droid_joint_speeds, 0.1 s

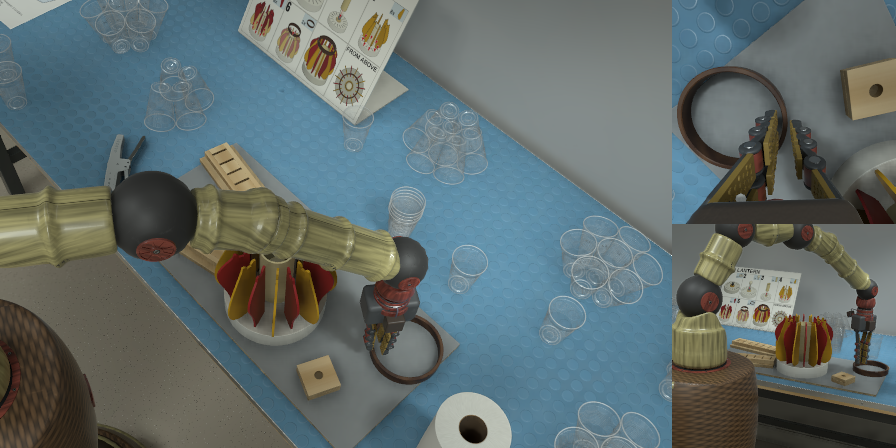R joints 13 30 51 45 0 55 93, 718 -154 904, 0 0 -100, -97 26 0, 14. Torso joints 273. Base. Camera 293 -598 2096, 32 49 -81, 90 -44 9

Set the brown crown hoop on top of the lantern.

[0.00, 0.10, -0.01, -0.03, 0.00, -0.04, 0.00, 0.82, 0.000, 0.000, 0.000, 0.00]
